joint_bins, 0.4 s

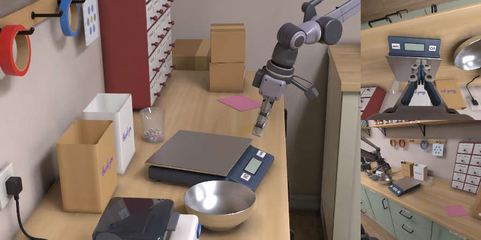R joints -41 24 109 -14 81 55, 442 314 142, 28 -7 -96, 21 98 -1, 0. Camera 419 1651 675, 15 -92 -36, -99 -14 -3

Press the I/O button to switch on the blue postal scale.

117 158 151 117 126 147 0
